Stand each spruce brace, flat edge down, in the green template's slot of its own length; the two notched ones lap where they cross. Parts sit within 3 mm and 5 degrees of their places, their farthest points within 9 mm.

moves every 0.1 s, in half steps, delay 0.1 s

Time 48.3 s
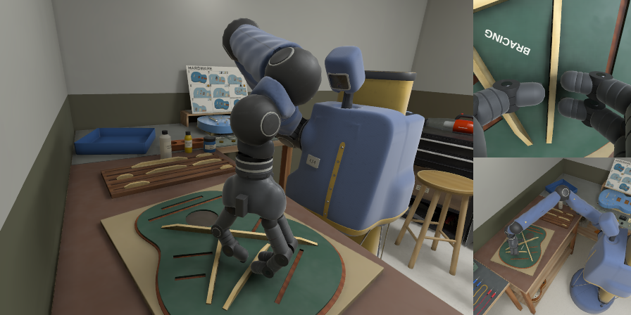C519 R506582348504600499588497452014t500481658i515518660m485517660e499477463

R487472599500510500500e442466585
R486482606500510500500e435474589
R486492606502510499500e435484589
R486496606502510499500e437490588
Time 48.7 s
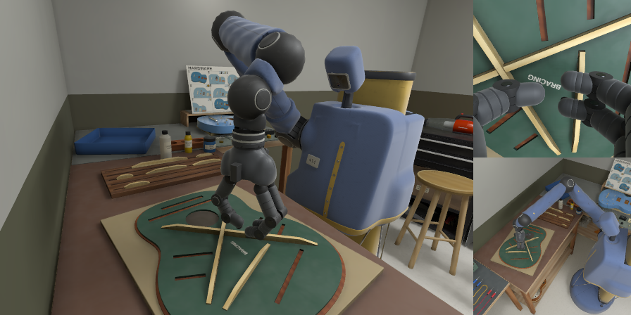C519 R503576367503600498584497446014t500481658i515518660m485517660e488470480

R488498605502512499500e442494588
R486498606502512499500e444496589
R486500606502510499500e450500590
R488498605502510499500e453500591
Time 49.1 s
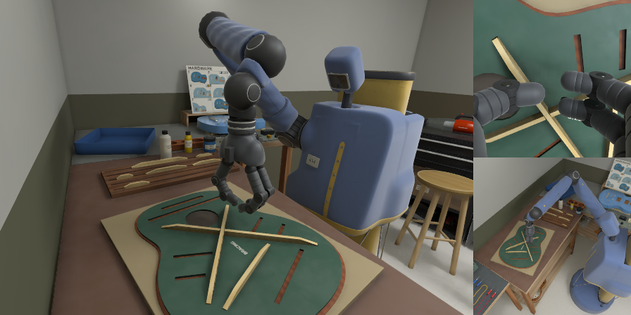C519 R500576390503600497580496440014t500481658i515518660m485517660e476468501

R488498605502512499500e455502592
R487498604502512499500e461504593
R488500605502510499500e463508594
R488498605502510499500e465508598
